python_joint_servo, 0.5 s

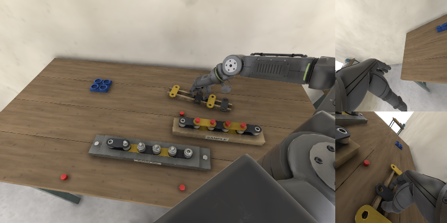R joints 92 89 -113 102 107 -36 -36, 447 -413 24, 0 0 -100, 81 58 0, 23, tips 12 14 104, 13 64 105, 5 37 62, -8 34 55, -18 33 50. L joints 144 81 -119 107 89 -78 26, 475 400 302, 0 0 -100, -100 0 0, 81, tips 13 10 103, 18 -89 104, 3 -90 105, -11 -90 102, -24 -88 86. Torso joints 678. Base. Head -33 51. Camera 116 -41 522, 52 -34 -78, -54 -84 0
right.servo_j([1.605, 1.553, -1.977, 1.783, 1.872, -0.629, -0.621])
right.gripper.move(0.023)
right.move_thumb(0.012, 0.014, 0.104)
right.move_index(0.013, 0.064, 0.105)
right.move_middle(0.005, 0.037, 0.062)
right.move_ring(-0.008, 0.034, 0.055)
right.move_little(-0.018, 0.033, 0.050)
left.servo_j([2.517, 1.416, -2.080, 1.872, 1.552, -1.355, 0.445])
left.gripper.move(0.081)
left.move_thumb(0.013, 0.010, 0.103)
left.move_index(0.018, -0.089, 0.104)
left.move_middle(0.003, -0.090, 0.105)
left.move_ring(-0.011, -0.090, 0.102)
left.move_little(-0.024, -0.088, 0.086)
torso.move(0.678)
base.move(0.000, 0.000, 0.000)
head.move(-0.574, 0.895)

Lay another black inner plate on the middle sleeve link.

right.servo_j([1.604, 1.553, -1.977, 1.782, 1.874, -0.628, -0.624])
right.gripper.move(0.015)
right.move_thumb(0.012, 0.019, 0.104)
right.move_index(0.013, 0.058, 0.105)
right.move_ring(-0.008, 0.033, 0.055)
right.move_little(-0.018, 0.033, 0.049)
